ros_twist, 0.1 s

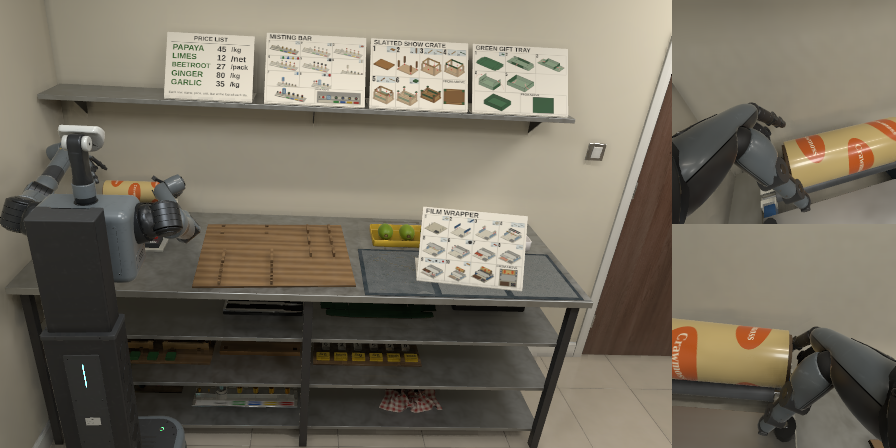R 829 -65 132, 33 47 -82, 93 -29 21, 71, tips 17 -13 122, 29 104 124, 6 44 75, -13 40 67. L 838 228 230, 12 -51 -85, -99 -6 -11, 72, tips 17 13 122, 29 -105 124, 6 -44 75, -13 -40 67. Base. Camera -1496 -599 1131, 90 -10 -43, -8 -100 6

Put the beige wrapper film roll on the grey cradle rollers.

right_twist: {linear: {x: 0.001, y: 0.053, z: 0.000}, angular: {x: 0.00, y: 0.00, z: 0.00}}
right_gripper: {position: 0.070}
right_thumb: {thumb_x: 0.000, thumb_y: 0.000, thumb_z: 0.000}
right_index: {index_x: 0.000, index_y: 0.000, index_z: 0.000}
right_middle: {middle_x: 0.000, middle_y: 0.000, middle_z: 0.000}
right_ring: {ring_x: 0.000, ring_y: 0.000, ring_z: 0.000}
left_twist: {linear: {x: 0.000, y: 0.000, z: 0.000}, angular: {x: 0.00, y: 0.00, z: 0.00}}
left_gripper: {position: 0.072}
left_thumb: {thumb_x: 0.000, thumb_y: 0.000, thumb_z: 0.000}
left_index: {index_x: 0.000, index_y: 0.000, index_z: 0.000}
left_middle: {middle_x: 0.000, middle_y: 0.000, middle_z: 0.000}
left_ring: {ring_x: 0.000, ring_y: 0.000, ring_z: 0.000}
cmd_vel: {linear: {x: 0.000, y: 0.000}, angular: {z: 0.00}}
